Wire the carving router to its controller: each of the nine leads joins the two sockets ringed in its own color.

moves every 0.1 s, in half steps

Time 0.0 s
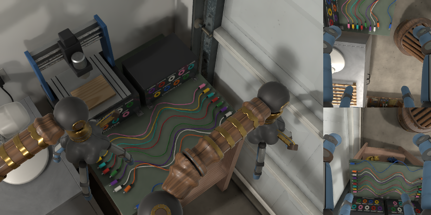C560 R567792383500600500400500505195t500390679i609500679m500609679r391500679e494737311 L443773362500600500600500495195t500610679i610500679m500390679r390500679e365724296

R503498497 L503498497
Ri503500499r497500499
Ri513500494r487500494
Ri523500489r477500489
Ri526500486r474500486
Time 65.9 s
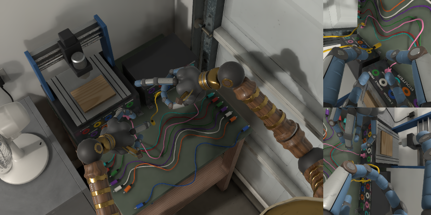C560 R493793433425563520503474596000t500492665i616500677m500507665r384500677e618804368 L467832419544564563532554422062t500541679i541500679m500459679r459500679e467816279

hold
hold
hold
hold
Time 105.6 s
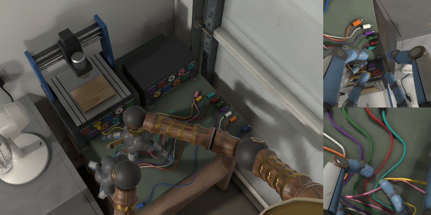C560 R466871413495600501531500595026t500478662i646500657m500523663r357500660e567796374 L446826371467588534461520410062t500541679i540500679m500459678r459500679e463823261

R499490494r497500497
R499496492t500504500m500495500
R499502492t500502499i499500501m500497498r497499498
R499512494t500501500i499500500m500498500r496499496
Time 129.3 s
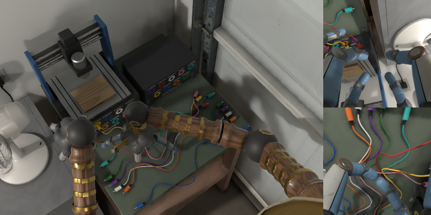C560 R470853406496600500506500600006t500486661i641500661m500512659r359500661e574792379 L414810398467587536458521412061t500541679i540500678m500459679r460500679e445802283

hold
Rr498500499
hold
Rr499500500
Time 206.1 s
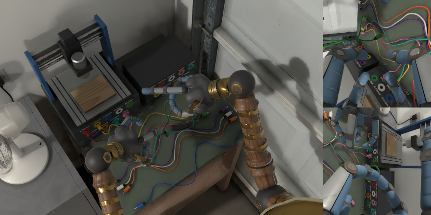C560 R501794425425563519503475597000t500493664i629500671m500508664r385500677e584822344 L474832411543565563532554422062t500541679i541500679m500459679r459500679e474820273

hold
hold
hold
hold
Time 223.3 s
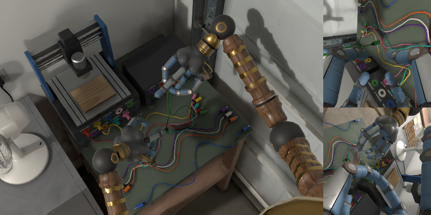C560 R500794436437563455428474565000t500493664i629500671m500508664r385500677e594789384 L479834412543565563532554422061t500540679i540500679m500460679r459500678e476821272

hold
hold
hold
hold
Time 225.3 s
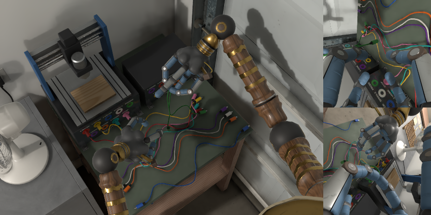C560 R500794436437563455428474565000t500493664i629500671m500508664r385500677e594789384 L479834412543565563532554422061t500540679i540500679m500460679r459500678e476821272

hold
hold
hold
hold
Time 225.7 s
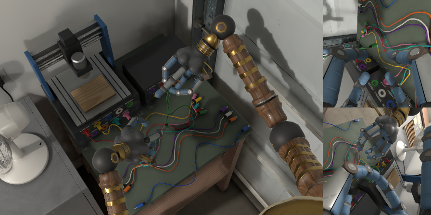C560 R500794436437563455428474565000t500493664i629500671m500508664r385500677e594789384 L479834412543565563532554422061t500540679i540500679m500460679r459500678e476821272

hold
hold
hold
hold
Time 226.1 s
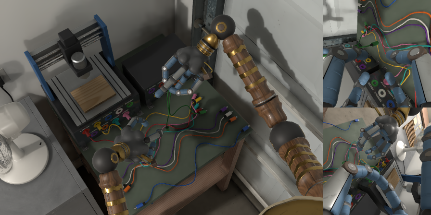C560 R500794436437563455428474565000t500493664i629500671m500508664r385500677e594789384 L479834412543565563532554422061t500540679i540500679m500460679r459500678e476821272

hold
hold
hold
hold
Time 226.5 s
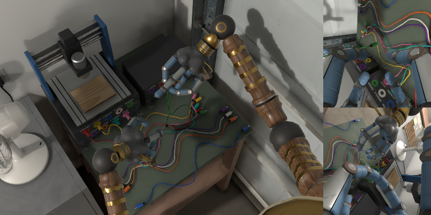C560 R500794436437563455428474565000t500493664i629500671m500508664r385500677e594789384 L479834412543565563532554422061t500540679i540500679m500460679r459500678e476821272

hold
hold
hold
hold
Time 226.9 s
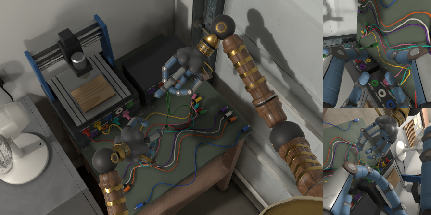C560 R500794436437563455428474565000t500493664i629500671m500508664r385500677e594789384 L479834412543565563532554422061t500540679i540500679m500460679r459500678e476821272

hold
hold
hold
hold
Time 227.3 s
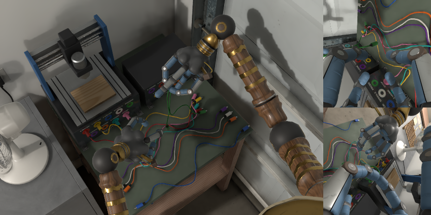C560 R500794436437563455428474565000t500493664i629500671m500508664r385500677e594789384 L479834412543565563532554422061t500540679i540500679m500460679r459500678e476821272

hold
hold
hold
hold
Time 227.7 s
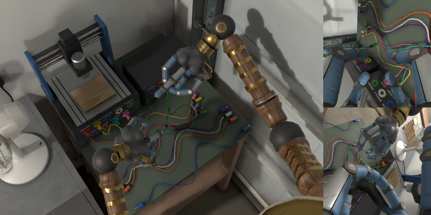C560 R500794436437563455428474565000t500493664i629500671m500508664r385500677e594789384 L479834412543565563532554422061t500540679i540500679m500460679r459500678e476821272

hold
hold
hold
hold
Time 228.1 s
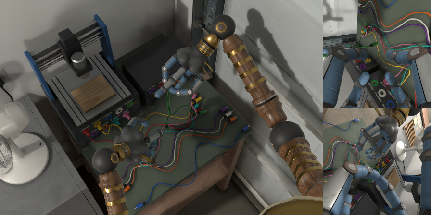C560 R500794436437563455428474565000t500493664i629500671m500508664r385500677e594789384 L479834412543565563532554422061t500540679i540500679m500460679r459500678e476821272

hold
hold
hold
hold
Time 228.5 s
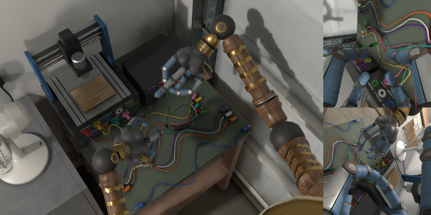C560 R500794436437563455428474565000t500493664i629500671m500508664r385500677e594789384 L479834412543565563532554422061t500540679i540500679m500460679r459500678e476821272

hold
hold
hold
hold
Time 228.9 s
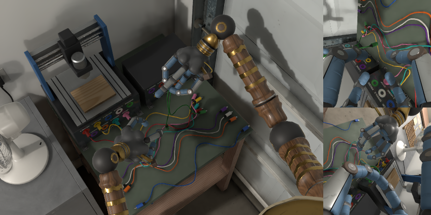C560 R500794436437563455428474565000t500493664i629500671m500508664r385500677e594789384 L479834412543565563532554422061t500540679i540500679m500460679r459500678e476821272

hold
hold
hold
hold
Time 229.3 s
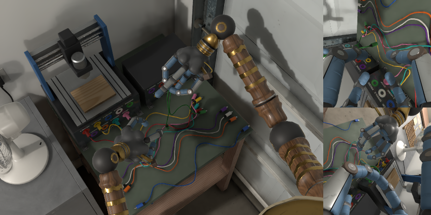C560 R500794436437563455428474565000t500493664i629500671m500508664r385500677e594789384 L479834412543565563532554422061t500540679i540500679m500460679r459500678e476821272

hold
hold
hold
L515518513495506509500
L530536528490514517500
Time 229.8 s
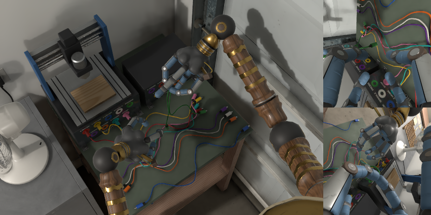C560 R499794436437563455428474565000t500493664i629500671m500508664r385500677e594789384 L480836413543567561529554421061t500540679i540500679m500460679r459500678e476820273

L539542533489516520500
L536538532488514518500
L533530529491510515500
L529520526494506511500t500497500i498500500m500503500r502500500
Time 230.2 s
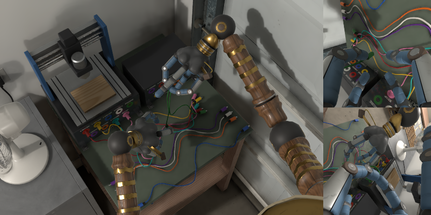C560 R500794436437563455428474565000t500493664i629500671m500508664r385500677e594789384 L488845421539577551513550414061t500540679i540500679m500460679r459500678e475814283

L528516525497504508500t500491500i492500500m500508500r508500500
L524512524498504505500t500488500i488500500m500512500r511500500
L526512524497504503500t500488500i488500500m500512500r511500500
L523508523499502503500t500488500i488500500m500512500r512500500
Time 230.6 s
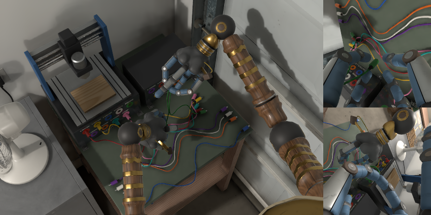C560 R500794436437563455428474565000t500493664i629500671m500508664r385500677e594789384 L494849427537580547508548413038t500528679i530500679m500470679r469500679e477810290

L515504513t500488500i488500500m500513500r512500500
Lt500494500i492500500m500506500r512500500
Lt500496499i494500499m500507499r506500499
Lt500495499i494500499m500506499r506500499
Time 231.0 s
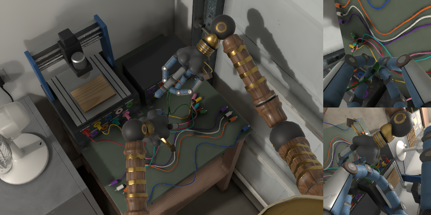C560 R500794436437563455428474565000t500493664i629500671m500508664r385500677e594789384 L496850429537580547507548413017t500518679i519500679m500481679r482500679e477809292

Lt500495500i494500500m500506500r505500500
Lt500498500m500503500
Lt500496498i495500497m500507496r505500497
Lt500488492i483500489m500519488r517500489
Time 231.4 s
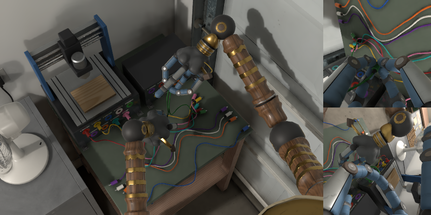C560 R500794436437563455428474565000t500493664i629500671m500508664r385500677e594789384 L496850429537580547508548413012t500515679i516500680m500484680r484500680e477809292

Lt500480487i473500480m500528480r527500480
Lt500479486i471500479m500530479r529500479
Li472500481
hold
hold
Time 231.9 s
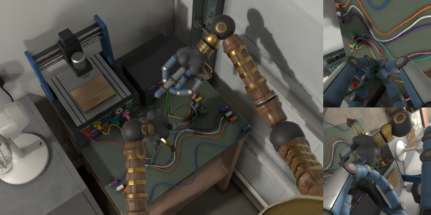C560 R500794436437563455428474565000t500493664i629500671m500508664r385500677e594789384 L496850429537580547508548413008t500514678i514500677m500486678r486500678e477809292

R502500504502500499500t500507493i502500499m500488490r497500499 Li473499481
R502500510505502498500t500497496i505500496m500500494r485500492e511482515 L499496498500502504500
R503496523510504498500t500487499i514500489m500513498r479500488e520474520 L496494502502510523500
R508492534512504497500t500484499m500517500r479500487e515472520 L492492506503518542500
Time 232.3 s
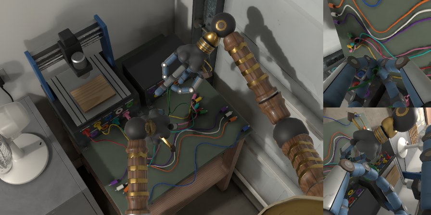C560 R500794440437566459429472564009t500485662i634500668m500514661r368500668e596786386 L495850429530584546497549413008t500514678i514500677m500486678r486500678e477808293

R510488543516506497500t500485501m500516502r483500487e507470521 L488490507502522549500e491474528
R510484552520508496500m500508501r490500491 L487490510503524551500
R511480559522510495500 L486490508503524551500
R511480561524510494500i505500496r497500497 L490492507501522552500i472500480
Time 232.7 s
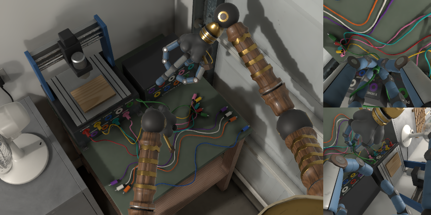C560 R503791453438573472431466564032t500474663i639500663m500525663r360500662e598780390 L491848432504589545463543418008t500514678i514500677m500486678r486500678e476804297

R511482561524510494500r497500497 L490492507504522553500
R509482555522510495500i505500496r497500497 L490492507504524553500
R506488533514506498500i504500496r497500498 L487494506503522551500
L485496506503522551500
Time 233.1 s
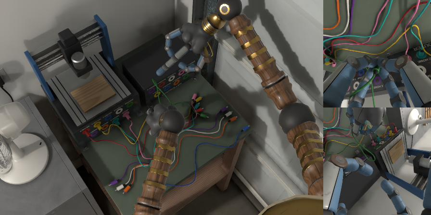C560 R505789464439578485433460562032t500474663i644500659m500526663r360500663e599775393 L488847434477585548436525427008t500514678i514500677m500486678r486500678e477802299

R498498496502502499500r495500496 L485500505503522551500
Rr495500495 L484500503503522551500
L482502504503524551500
Rr497500497 L480502504503524551500
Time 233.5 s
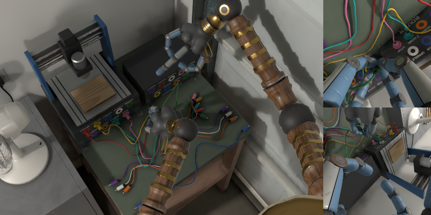C560 R505789464439578485434460563032t500474663i646500658m500526663r358500661e599775393 L483847436456570556419497441008t500514678i514500677m500486678r486500678e477803299

Rr497500497 L481502502503522551500
Rr497500497 L481504502505522550500
L477504503506524552500
Rr497500497 L474506505504524553500
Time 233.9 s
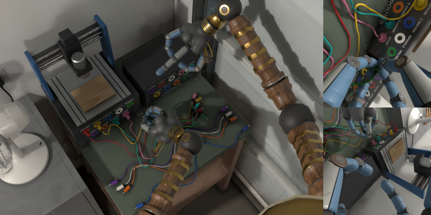C560 R505789464439578485434460563032t500474663i646500657m500526663r360500663e599775393 L478848438444548567417465455008t500514678i514500677m500486678r486500678e475805296

Rr497500497 L469508505503522551500
Rr497500497 L462508508505522550500e476496495
Rr497500497 L457508510503524551500
L454508509503522547500
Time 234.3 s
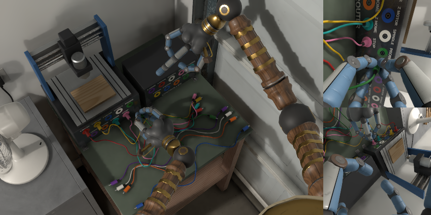C560 R504789464439578485434460563032t500474663i646500657m500526663r363500665e599775393 L469849441442524578430436468008t500514678i514500677m500486678r486500678e470805294

L471506504501514528500
hold
Rr494500495
L503496497502500499500
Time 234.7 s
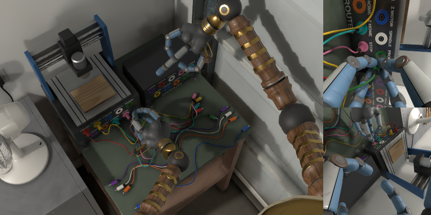C560 R505789464439578485434460563032t500474663i646500657m500526663r362500665e599775393 L467850442443519580435431470008t500514678i514500677m500486678r486500678e468805293

hold
Rr495500496
Rr495500496 L497498499
Rr495500496 L489498509500498500500
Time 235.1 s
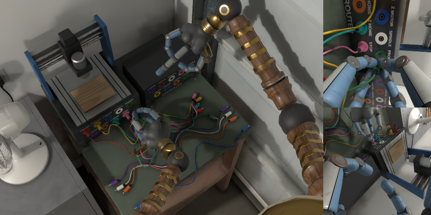C560 R504789464439578485434460563032t500474663i646500657m500526663r357500660e599775393 L467850442443519580434431470008t500514678i514500677m500486678r486500678e468805293

Rr496500496 L481496521501496502500
L477496528501496502500
Rr497500497 L479498527500496500500
L479496522
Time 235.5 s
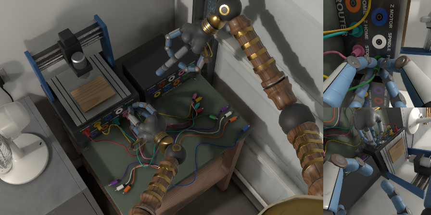C560 R505789464439578485434460563032t500474663i646500657m500526663r357500660e599775393 L462850449441518578436430467008t500514678i514500677m500486678r486500678e472800300

Rr495500496 L484496514
L491496504
Rr498500498 L494496501
hold
hold
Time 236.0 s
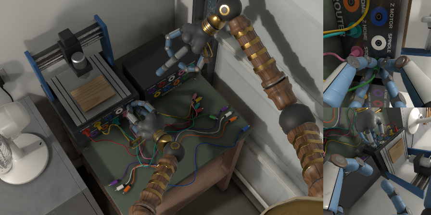C560 R505789464439578485434460563032t500474663i646500657m500526663r354500657e599775393 L461850450441518578436430468008t500513678i514500677m500486678r486500678e473799302

L493496503
L490498507
L489498509
L488498512
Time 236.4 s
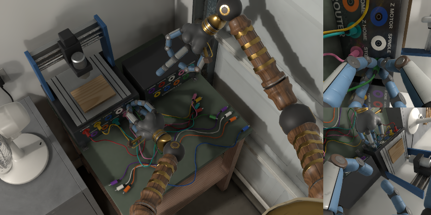C560 R505788463439578485434459563032t500474663i646500657m500526663r354500658e599775393 L461850451440518578436430467007t500513678i514500677m500486678r486500678e473798303

L483498516497500497500
L480498520494500496500
L482500523499494498500
L481502526505490502500
